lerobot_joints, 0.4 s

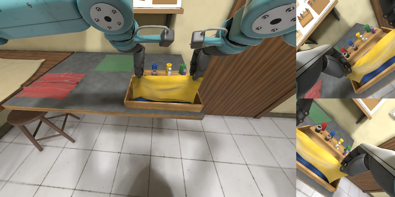R joints 125 38 -75 118 72 -98 76, 560 -129 160, 5 0 -100, 100 1 5, 0, tips 15 40 124, 21 54 125, 4 52 123. L joints 135 26 -85 112 75 -93 85, 561 58 162, 5 0 -100, -100 0 -5, 0, tips 16 -40 124, 21 -54 125, 4 -52 124. Torso joints 85. Base. Head 4 46. Camera 260 6 352, 69 5 -72, 7 -100 0
{"right_j1.pos": 125.3, "right_j2.pos": 38.4, "right_j3.pos": -74.6, "right_j4.pos": 118.5, "right_j5.pos": 71.6, "right_j6.pos": -98.2, "right_j7.pos": 75.6, "right_grip.pos": 0, "right_thumb_x.pos": 14.8, "right_thumb_y.pos": 40.3, "right_thumb_z.pos": 123.7, "right_index_x.pos": 21.1, "right_index_y.pos": 53.7, "right_index_z.pos": 124.7, "right_middle_x.pos": 4.1, "right_middle_y.pos": 52.3, "right_middle_z.pos": 123.3, "left_j1.pos": 134.6, "left_j2.pos": 26.0, "left_j3.pos": -85.4, "left_j4.pos": 111.8, "left_j5.pos": 75.0, "left_j6.pos": -93.2, "left_j7.pos": 85.0, "left_grip.pos": 0, "left_thumb_x.pos": 15.8, "left_thumb_y.pos": -39.9, "left_thumb_z.pos": 124.0, "left_index_x.pos": 20.8, "left_index_y.pos": -53.7, "left_index_z.pos": 124.9, "left_middle_x.pos": 4.4, "left_middle_y.pos": -51.9, "left_middle_z.pos": 123.5, "t1.pos": 84.7, "forward.pos": 0.0, "left.pos": 0.0, "turn_left.pos": 0.0, "pan.pos": 4.1, "tilt.pos": 46.1}

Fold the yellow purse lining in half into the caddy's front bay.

{"right_j1.pos": 122.4, "right_j2.pos": 37.5, "right_j3.pos": -75.9, "right_j4.pos": 114.6, "right_j5.pos": 71.4, "right_j6.pos": -96.4, "right_j7.pos": 73.2, "right_grip.pos": 0, "right_thumb_x.pos": 15.5, "right_thumb_y.pos": 41.7, "right_thumb_z.pos": 123.2, "right_index_x.pos": 21.0, "right_index_y.pos": 52.1, "right_index_z.pos": 124.1, "right_middle_x.pos": 4.1, "right_middle_y.pos": 52.1, "right_middle_z.pos": 123.2, "left_j1.pos": 131.2, "left_j2.pos": 25.8, "left_j3.pos": -86.4, "left_j4.pos": 108.4, "left_j5.pos": 74.9, "left_j6.pos": -91.2, "left_j7.pos": 82.3, "left_grip.pos": 0, "left_thumb_x.pos": 16.6, "left_thumb_y.pos": -40.9, "left_thumb_z.pos": 123.7, "left_index_x.pos": 21.4, "left_index_y.pos": -52.3, "left_index_z.pos": 124.4, "left_middle_x.pos": 4.4, "left_middle_y.pos": -51.8, "left_middle_z.pos": 123.4, "t1.pos": 84.7, "forward.pos": 0.2, "left.pos": 0.2, "turn_left.pos": 0.0, "pan.pos": 4.0, "tilt.pos": 46.1}
